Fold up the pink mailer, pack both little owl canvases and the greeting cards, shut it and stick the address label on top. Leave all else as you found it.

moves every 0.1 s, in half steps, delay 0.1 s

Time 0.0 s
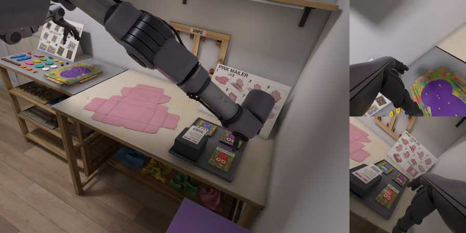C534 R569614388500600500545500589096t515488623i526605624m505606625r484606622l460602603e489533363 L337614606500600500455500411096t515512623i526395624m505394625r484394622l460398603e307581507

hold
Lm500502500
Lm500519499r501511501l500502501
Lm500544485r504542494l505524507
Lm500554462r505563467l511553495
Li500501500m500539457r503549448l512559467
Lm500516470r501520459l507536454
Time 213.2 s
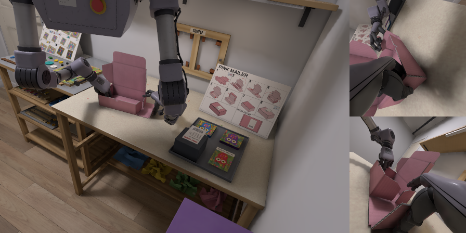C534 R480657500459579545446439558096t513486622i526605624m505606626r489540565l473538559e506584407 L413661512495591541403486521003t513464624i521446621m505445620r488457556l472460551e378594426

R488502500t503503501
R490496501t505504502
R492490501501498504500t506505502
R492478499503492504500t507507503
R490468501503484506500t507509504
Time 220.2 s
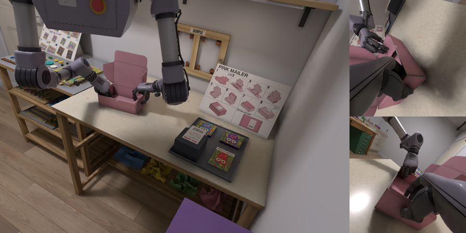C534 R465655502474596509409473532030t515523624i522567625m505569625r488541560l473539555e509589420 L413661512495591541403486521003t513464624i521446621m505446620r488457556l472460551e378594426

Rr500499503l500500502
R500502498
R500502498500500500500t500503500i500498500r500500502l500500502
R499504494504502497500t500507499i500496499m500497499l500500501
R497504490511502495500t500508499i500495499m500496499r500500499
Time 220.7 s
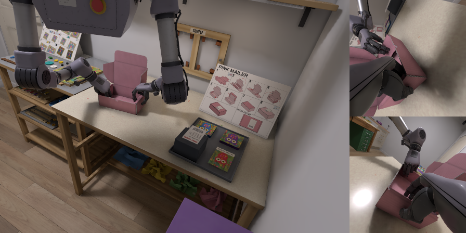C534 R465655502477597511409474533028t514524624i522566625m505568625r489540564l473538558e509589419 L413661512495591540403486521003t513464624i521446621m505446620r488457556l472460551e378594426

R496506483519504492500m500496499l500500499
R497506477526506489500t502508499i500495499m500496499
R495508473530506488500t503510498i500495499m500496499r500500499l500500498
R495508475530506488500t503510498i500494498m500496499r500501498
R497510477526506489500t502511498m500496499r500501497l500500498
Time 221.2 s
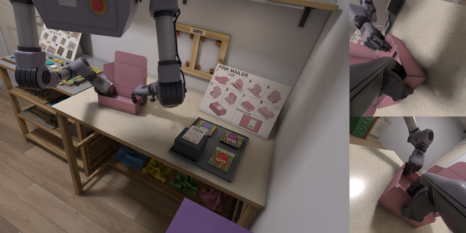C534 R465656499486594532408475531020t514528623i522563625m505563624r489541562l473538556e504585407 L413661512496591540403486521003t513464624i521446621m505445620r488457556l472460551e378594426

R498510482521506493500t502509498i500495499l500500498
R500516486514504500500t502505499i500497500m500499500r500501497l500501498
R499520490508502503500t503501500i500498500m500500501l500501498
R499516492504500502500t503500500m500501500
R501510494t502499501i500498500r500500501l500500501
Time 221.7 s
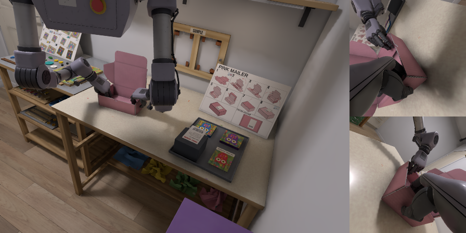C534 R465658497488589544409472531021t515528624i522565625m505564625r488542558l472539553e499583403 L413661512496591540403486521003t513464624i521446621m505445620r488457556l472460551e378594426

Rr500499502
Rt500499500m500500501r500499503l500499502
R500506496t499499500i500497499r500499504l500499502
R500514496500504502500l500499503
R500524496500508502500r500499504
R499530496495506491500l500500502
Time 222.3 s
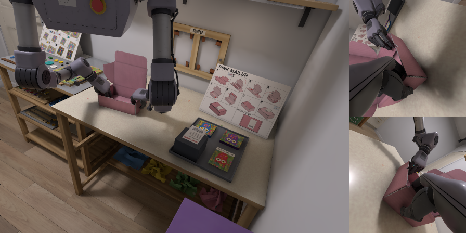C534 R465659497487589545410471532024t515526624i522565626m505566626r488541559l473538556e497583402 L413661512496591541403486521003t513464624i521446621m505445620r488457556l472460551e378594426

R499536496490502481500i500498500r500499505
R497538494487500474500
R495538493483500472500r500499508
R493538493481500471500i500503500m500502500r500499510l500500502
R493536493483498474500r500499512
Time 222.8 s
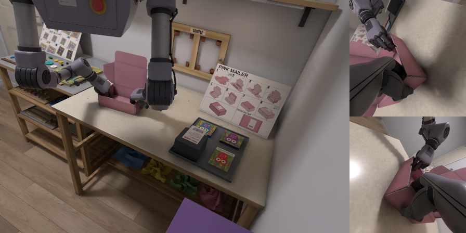C534 R465660497506592539407491536023t515526624i522564626m505565626r488541555l473538558e495583402 L413661512496591541403486521003t513464624i521446621m505445620r488457556l472460551e378594426

R497530494486498480500r500499512
Rr500499513
Rt501501500r500500515
Rr500500516
R500500498500500500500t501502500r500501517 L500500498500500500500
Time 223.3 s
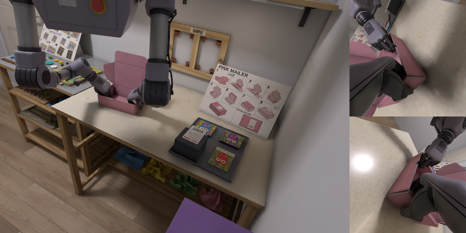C534 R464662497517592535407504536027t515526625i522567626m505567626r489540557l473538560e493584403 L413661512496591540403486521003t513464624i521446621m505445620r488457556l472460551e378594426

Rr500501517
Ri500499500r500502513
Rr500501505
Rr500500502
Rt500503499i500499499r500499500
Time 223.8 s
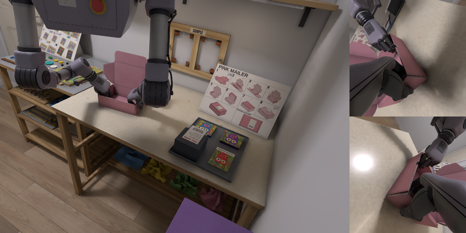C534 R464661497517592535407504536027t515526625i522567626m505567626r489542574l473538560e493584403 L413661512496591540403486521003t513464624i521446622m505445620r488457556l472460551e378594426

R500508498498500500500r500499498 L500504498
R500518498495500493500 L499510496498500500500
R500524496493500491500r500497500 L497514494
R501520494495500493500t500504500r500498500 L497514492498500502500
Rr500499500
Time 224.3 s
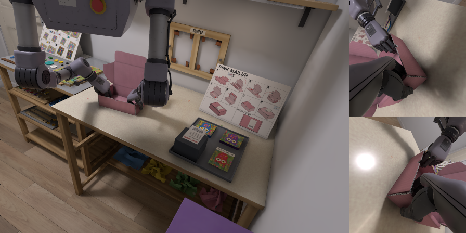C534 R464663498522592532407509536026t515526624i522567625m505567626r489540568l473538560e491585404 L413661512496591540403487521003t513464624i521446622m505445620r488457556l472460551e378594426

hold
Ri500500501
Rr500499500
R503508490498500502500m500497500r500499499
R507500491501500506500t500503499i500497500m500494499r500500498
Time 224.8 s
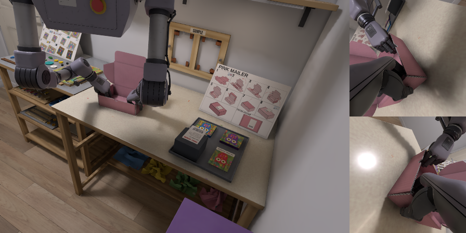C534 R464663498522592532407510536026t515526625i522566625m505567626r489540568l473538560e491585404 L413661512496591540403486521003t513464624i521446622m505445620r488457556l472460551e378594426

R509490489503498510500t500502500i500495500m500494500
R511482491502500512500i500495500m500495500
R511482495503500510500i500495500m500495500
R509490495503500506500t501511497i500496498m500496498l500500499
Rt502524492i499490496m500490495r500499496l500500498
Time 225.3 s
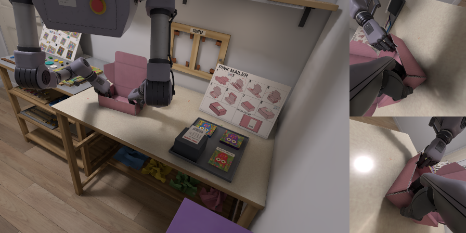C534 R465661497515593533406503535019t515527625i522561626m505560626r489542569l473538560e495584403 L413661512496592540403486521003t513463624i521445622m505444620r488457556l472460551e378594426

Rt504535485i499485494m500485492l500500497
Rt504536484m500487493r500499496
Rt505536484m500491496r500499495l500500498
Rt505536484i500496499m500495498l500500498
Ri500495498l500500498
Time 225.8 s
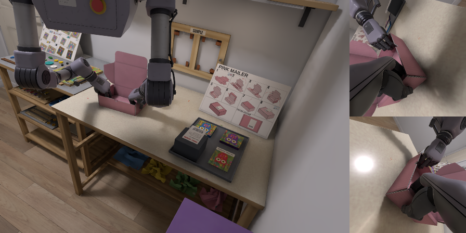C534 R465661496516593534406504535004t514532624i521551622m505551621r488546568l473538556e496584403 L413661512496592540403486521003t513463624i521445622m505444620r488457556l472460551e378594426

Rm500494497r500498494l500500498
Rt506534483i499491495m500489492
Ri499490494m500487491
Ri499490495m500488492r500497495
hold
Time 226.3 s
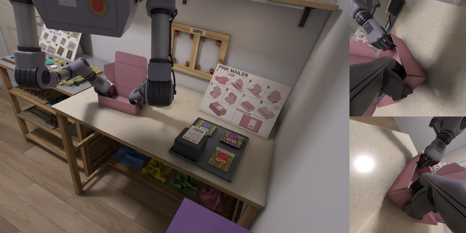C534 R465661496516593533406504535003t515533624i521551621m505551621r488547567l473538554e496584403 L413661512496592540403486521003t513463624i521445622m505444620r488457556l472460551e378594426

hold
hold
Ri499491495
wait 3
R500500498504502513500
R500506498508502519500
R502510498509502523500
R504516497507502521500
R504522497506502517500
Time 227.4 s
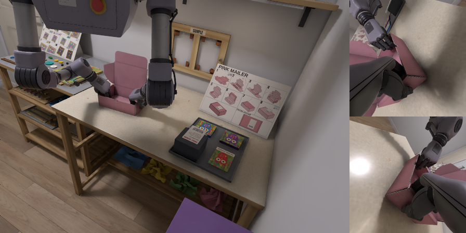C534 R465661496508593537406494535004t514530624i521549620m505549620r488549566l473538554e496583403 L413661512496592540403487521003t513463624i521445622m505444620r488457556l472460551e378594426

R504526497
R502528496501500506500
R502532496498500504500
R502532496498500502500
R502530496498500502500
